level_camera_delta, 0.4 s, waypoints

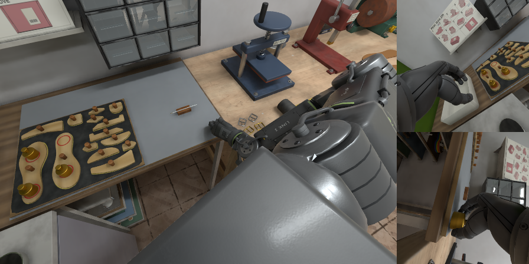R 87 571 410, 13 58 80, -96 -14 25, 35, tips 12 11 105, 20 58 106, 5 60 105, -9 34 56, -18 33 50. L -483 319 -22, -14 94 31, 40 34 -85, 30, tips 13 -18 105, 20 -61 106, 6 -61 106, -8 -34 55, -18 -33 50. Base. Head -40 56. Camera 601, 0 83 56, 100 0 0

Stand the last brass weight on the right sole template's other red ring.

R500500500500500500482t502520495i499487496m500489497r500500495l501500496 L500500500500500500501t500500500i500499500l500500500 B500500500 E501500
